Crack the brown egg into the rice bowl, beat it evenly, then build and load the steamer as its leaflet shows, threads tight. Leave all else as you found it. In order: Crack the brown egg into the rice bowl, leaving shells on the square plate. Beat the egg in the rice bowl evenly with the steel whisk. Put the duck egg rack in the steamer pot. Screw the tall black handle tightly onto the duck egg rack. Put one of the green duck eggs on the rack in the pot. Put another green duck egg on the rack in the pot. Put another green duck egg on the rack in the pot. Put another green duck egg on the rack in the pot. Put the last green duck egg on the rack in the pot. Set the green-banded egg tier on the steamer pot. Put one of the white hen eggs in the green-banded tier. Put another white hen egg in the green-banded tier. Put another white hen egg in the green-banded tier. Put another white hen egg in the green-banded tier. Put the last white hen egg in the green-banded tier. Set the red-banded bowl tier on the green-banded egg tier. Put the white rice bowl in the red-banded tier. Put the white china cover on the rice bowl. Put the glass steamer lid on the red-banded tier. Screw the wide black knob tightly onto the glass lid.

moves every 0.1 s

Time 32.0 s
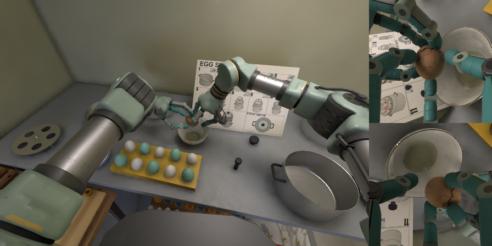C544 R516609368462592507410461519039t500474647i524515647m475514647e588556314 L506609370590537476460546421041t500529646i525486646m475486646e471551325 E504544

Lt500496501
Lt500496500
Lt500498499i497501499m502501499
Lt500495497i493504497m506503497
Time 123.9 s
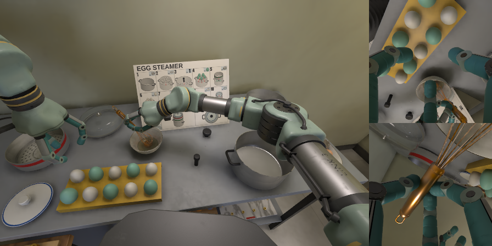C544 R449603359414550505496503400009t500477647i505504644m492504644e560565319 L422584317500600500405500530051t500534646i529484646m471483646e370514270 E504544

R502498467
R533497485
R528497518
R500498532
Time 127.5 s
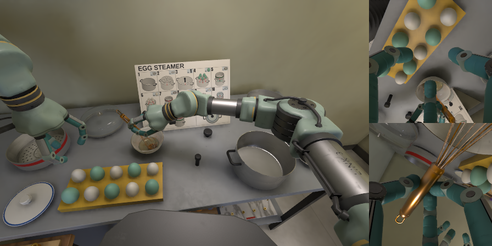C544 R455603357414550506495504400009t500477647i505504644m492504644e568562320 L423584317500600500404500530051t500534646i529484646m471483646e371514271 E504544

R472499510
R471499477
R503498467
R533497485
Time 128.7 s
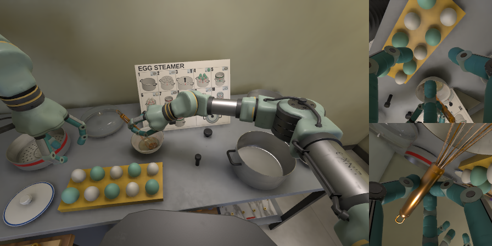C544 R455603357414550506495504400009t500477647i505504644m492504644e568562320 L423584317500600500404500530051t500534646i529484646m471483646e371514271 E504544

R472499510
R471499477
R502498468
R533497485
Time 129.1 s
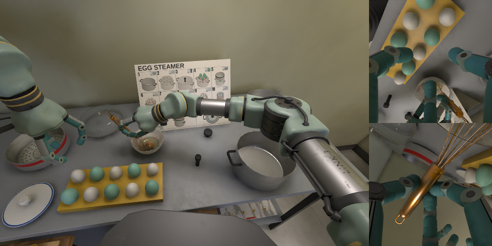C544 R450603352414550505496504400009t500477647i505504644m492504644e563562320 L423584317501600500404501530051t500534646i529484646m471483646e372514270 E504544

R529497518
R499499532
R472499510
R471499477
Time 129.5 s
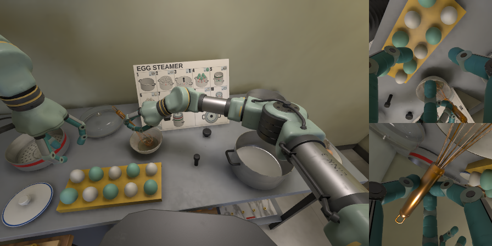C544 R448603359414550505496503400009t500477647i505504644m492504644e560565319 L422584317500600500405500530051t500534646i529484646m471483646e370514270 E504544

R503498467
R533497485
R528497518
R499498532
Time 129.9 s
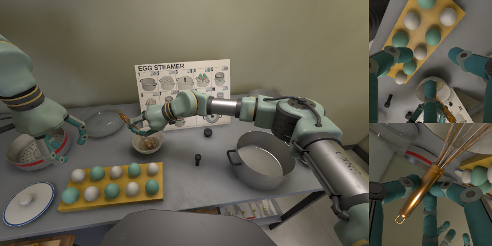C544 R455603357414550506495504400009t500477647i505504644m492504644e568562320 L423584317500600500404500530051t500534646i529484646m471483646e371514271 E504544

R473500510
R471500477
R502499467
R533497485
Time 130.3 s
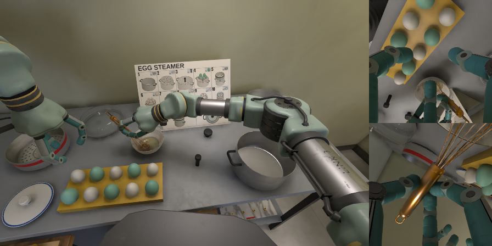C544 R447604353414550505496503400009t500477647i505504644m492504644e562562319 L423584317501600500404501530051t500534646i529484646m471483646e371514270 E504544

R529497518
R500498533
R475499512
R474499481
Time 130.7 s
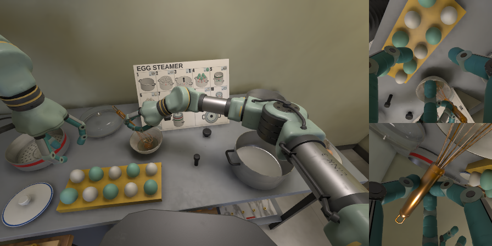C544 R449603359414550505496503400009t500477647i505504644m492504644e560565319 L422584317500600500405500530051t500534646i529484646m471483646e370514270 E504544

R492498474
R510497489
R517497504
hold
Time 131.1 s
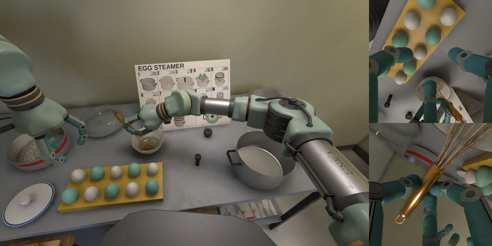C544 R451603356414550506496504400009t500477647i505504644m492504644e564563320 L423584317500600500404500530051t500534646i529484646m471483646e371514271 E504544

hold
hold
hold
hold
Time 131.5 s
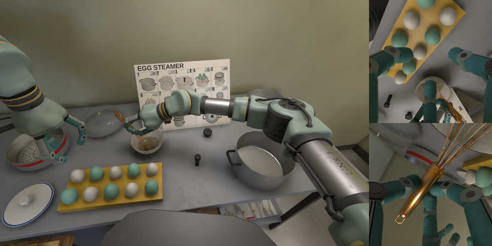C544 R451603356414550505496503400009t500477647i505504644m492504644e564563320 L423584317500600500404500530051t500534646i529484646m471483646e371514270 E504544

hold
R501498509
R497499514
R488499498
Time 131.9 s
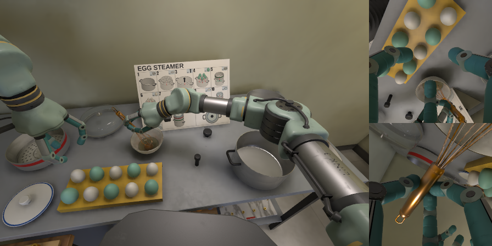C544 R450603359414550505496503400009t500477647i505504644m492504644e562564320 L423584317500600500404500530051t500534646i529484646m471483646e371514270 E504544

R486499475
R508498472
R533497490
R526498520
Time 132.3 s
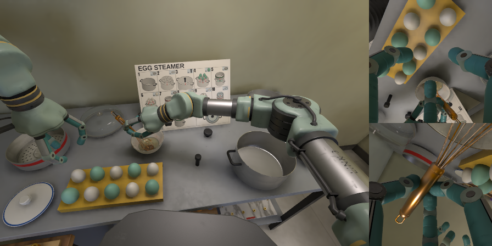C544 R454603353414550506496504400009t500477647i505504644m492504644e566561320 L423584317501600500404501530051t500534646i529484646m471483646e371514271 E504544

R497498532
R472499510
R472499477
R504498467
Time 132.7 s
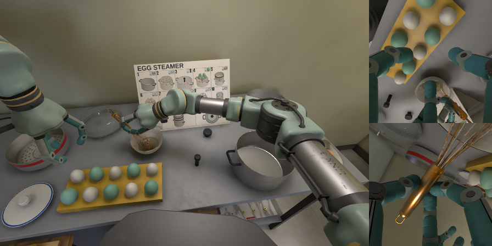C544 R447604354414550505496503400009t500477647i505504644m492504644e560563319 L422584317500600500404501530051t500534646i529484646m471483646e371514270 E504544

R534497485
R528497518
R498499532
R472499510
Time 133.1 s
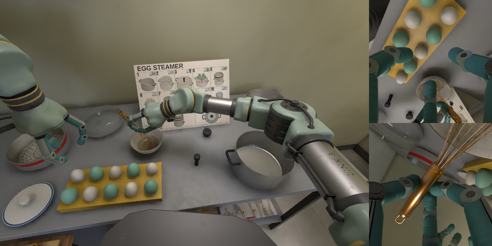C544 R451603360413550505496504400009t500477647i505504644m492504644e564564320 L422584317500600500405500530051t500534646i529483646m471483646e370514271 E504544

R471499477
R503498467
R534497485
R529497518
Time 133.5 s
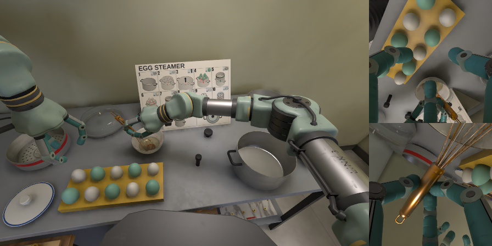C544 R454603353414550506496504400009t500477647i505504644m492504644e567561320 L423584317501600500404501530051t500534646i529484646m471483646e372514271 E504544

R499498532
R472500510
R471500477
R503499468
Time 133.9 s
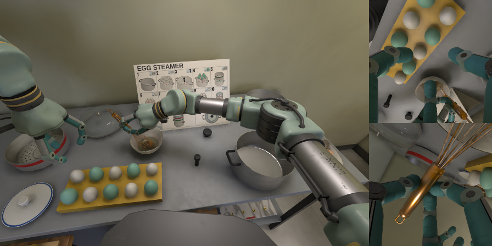C544 R447604357414550505496503400009t500477647i505504644m492504644e559563319 L422584317500600500404500530051t500534646i529484646m471483646e370514270 E504544

R533497485
R529497518
R499498532
R473499510
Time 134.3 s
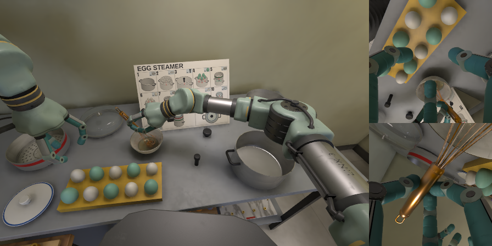C544 R452603360413550505496504400009t500477647i505504644m492504644e564564320 L422584317500600500405500530051t500534646i529483646m471483646e370514271 E504544

R471499477
R503498467
R533497485
R529497518
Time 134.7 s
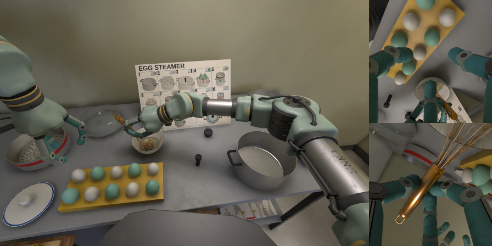C544 R454603353414550506496504400009t500477647i505504644m492504644e567561320 L423584317501600500404501530051t500534646i529484646m471483646e372514270 E504544

R499498532
R472499510
R471500477
R502499467
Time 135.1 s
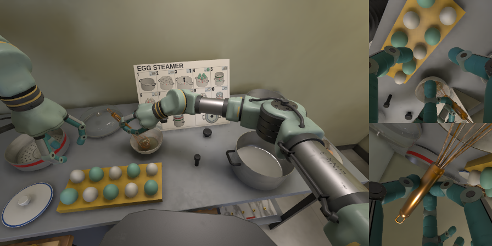C544 R447603357414550505496503400009t500477647i505504644m492504644e559563319 L422584317500600500404500530051t500534646i529484646m471483646e370514270 E504544

R534497485
R529497518
R499498533
R472500510
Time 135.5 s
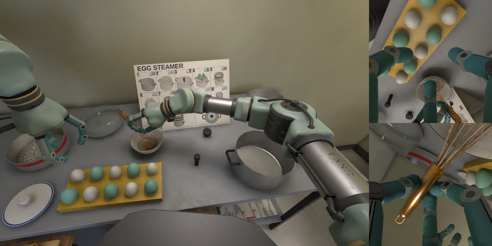C544 R451603360413550505496504400009t500477647i505504644m492504644e564564320 L422583317500600500405500530051t500534646i529483646m471483646e370514271 E504544

R471499477
R503498467
R533497485
R529497518
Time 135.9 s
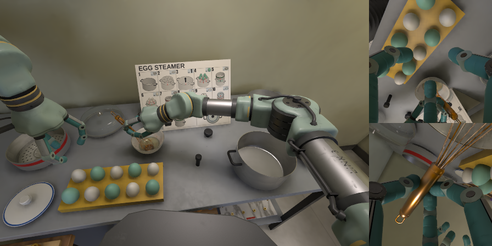C544 R454603353414550506496504400009t500477647i505504644m492504644e567561320 L423584317501600500404501530051t500534646i529484646m471483646e372514270 E504544

R499498532
R475499512
R474500481
R492499474
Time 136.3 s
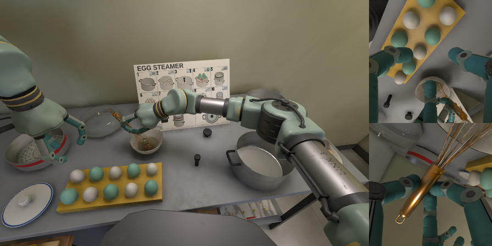C544 R447604355414550505496503400009t500477647i505504644m492504644e560564319 L422584317500600500404501530051t500534646i529484646m471483646e371514270 E504544

R510497489
R517497504
hold
hold
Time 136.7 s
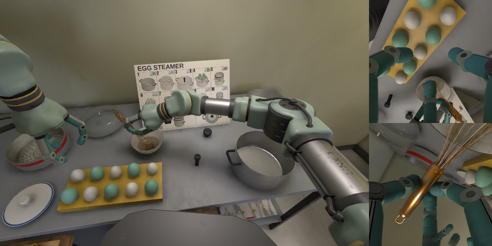C544 R451603356414550506496504400009t500477647i505504644m492504644e564563320 L423584317500600500404500530051t500534646i529484646m471483646e371514271 E504544

hold
hold
hold
hold
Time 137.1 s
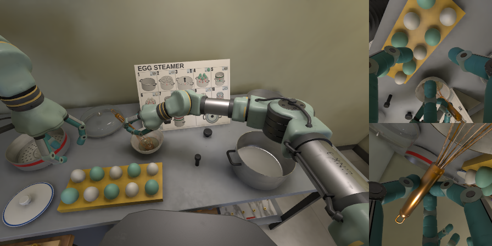C544 R451603356414550505496503400009t500477647i505504644m492504644e564563320 L423584317500600500404500530051t500534646i529484646m471483646e371514270 E504544

R501498509
R497498515
R488498498
R485498475
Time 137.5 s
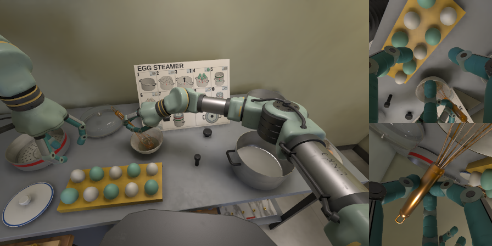C544 R448603357414550505496503400009t500477647i505504644m492504644e560564319 L423584317500600500404500530051t500534646i529484646m471483646e371514270 E504544

R508498471
R533498490
R527498520
R497498532
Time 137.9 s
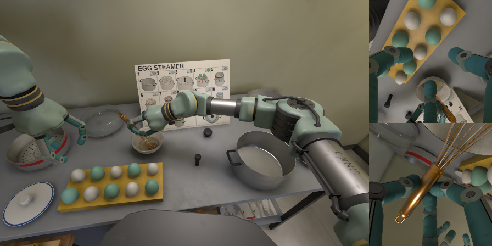C544 R455603355414550506495504400009t500477647i505504644m492504644e568562320 L423584317500600500404500530051t500534646i529484646m471483646e371514271 E504544

R472499510
R472499477
R504499468
R534497485
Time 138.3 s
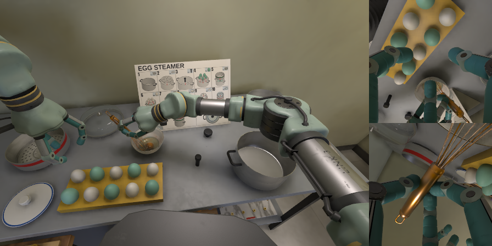C544 R450603352414550505496503400009t500477647i505504644m492504644e562562320 L423584317501600500404501530051t500534646i529484646m471483646e372514270 E504544

R529497518
R498498532
R472499510
R471500477
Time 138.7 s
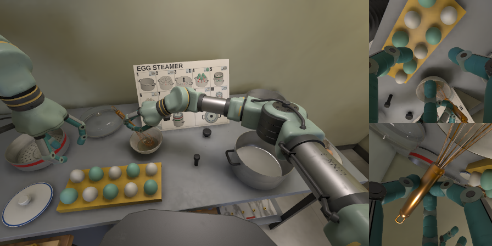C544 R448603359414550505496503400009t500477647i505504644m492504644e560565319 L422584317500600500405500530051t500534646i529484646m471483646e370514270 E504544

R503499467
R533497485
R529497518
R499498532
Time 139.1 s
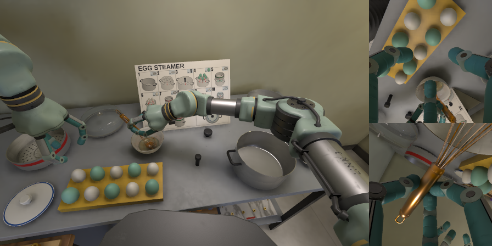C544 R455603357414550506495504400009t500477647i505504644m492504644e568562320 L423584317500600500404500530051t500534646i529484646m471483646e371514271 E504544

R472499510
R471499477
R503498467
R534497485
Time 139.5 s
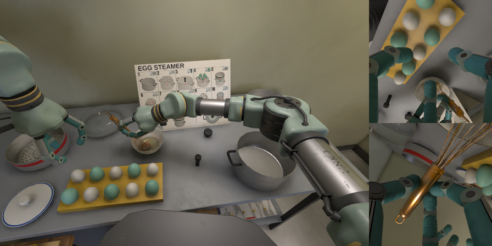C544 R449603352414550505496503400009t500477647i505504644m492504644e562562320 L423584317501600500404501530051t500534646i529484646m471483646e372514270 E504544

R529497518
R499498533
R472500510
R471500477
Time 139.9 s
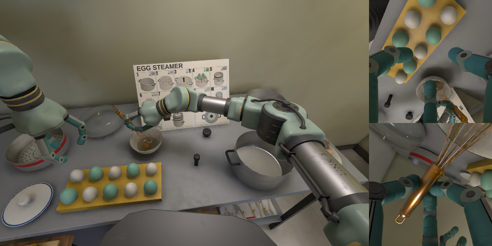C544 R448604359414550505496503400009t500477647i505504644m492504644e560565319 L422584317500600500405500530051t500534646i529484646m471483646e370514270 E504544

R502499467
R533497485
R529497518
R500498532
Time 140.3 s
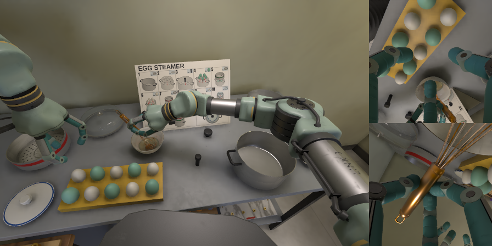C544 R455603357414550506495504400009t500477647i505504644m492504644e568562320 L423584317500600500404500530051t500534646i529484646m471483646e371514271 E504544

R472499509
R471499477
R502498467
R534497485
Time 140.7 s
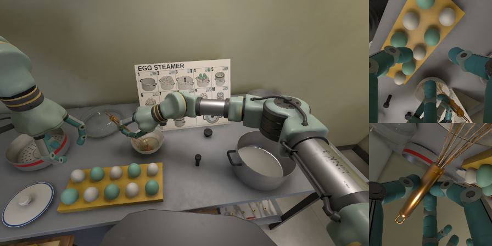C544 R449603352414550505496504400009t500477647i505504644m492504644e562562320 L423584317501600500404501530051t500534646i529484646m471483646e372514270 E504544

R529497518
R499498533
R472499510
R471500477
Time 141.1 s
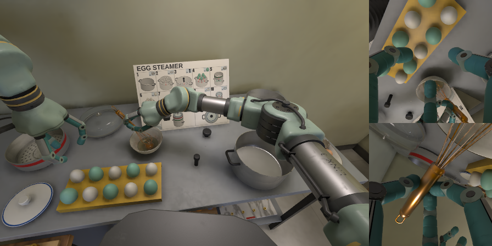C544 R450603360413550505496503400009t500477647i505504644m492504644e559565320 L422584317500600500405500530051t500534646i529483646m471483646e370514270 E504544

R503499467
R534497485
R529497518
R500498533
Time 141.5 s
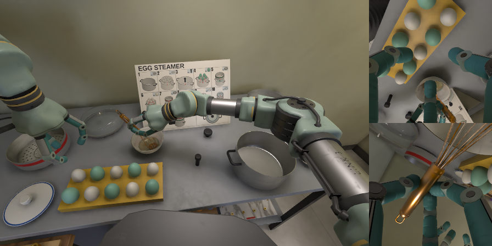C544 R455603357414550506495504400009t500477647i505504644m492504644e568562320 L423584317500600500404500530051t500534646i529484646m471483646e371514271 E504544

R475499511
R474499481
R491499474
R510497490
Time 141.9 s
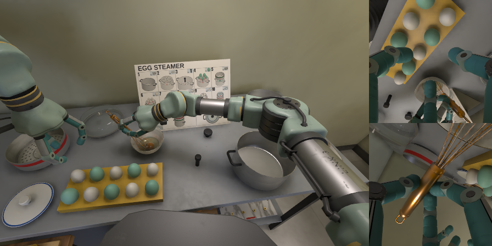C544 R447604354414550505496503400009t500477647i505504644m492504644e561562319 L423584317501600500404501530051t500534646i529484646m471483646e371514270 E504544

R517497504
hold
hold
hold
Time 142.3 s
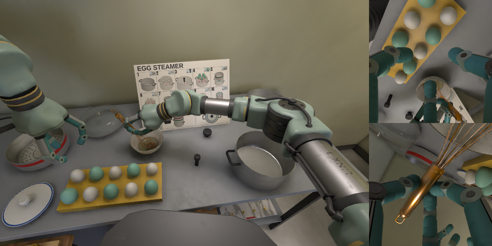C544 R451603356414550505496503400009t500477647i505504644m492504644e563563320 L423584317500600500405500530051t500534646i529484646m471483646e370514270 E504544

hold
hold
hold
hold
